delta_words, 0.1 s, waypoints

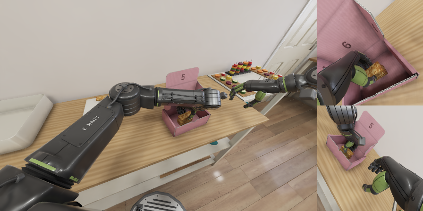R 376 326 374, -16 98 14, -73 -21 65, 51, tips 15 14 124, 21 80 125, 4 80 125, -13 80 122, -28 83 109. L 156 441 397, -1 100 1, 40 1 -91, 31, tips 15 -24 124, 21 -70 125, 4 -68 125, -12 -67 122, -27 -67 109. Base. Head 8 43. Camera 499, 0 68 73, 100 0 0

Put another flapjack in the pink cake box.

R right 1 up 1 near 1 tipleft 1 close 1t500500500i500501500m500500500r500500500l500500500 L down 14 tipaway 0 close 14t499491498i500503499m500503499r500502499l500500500 B500501500 E495499
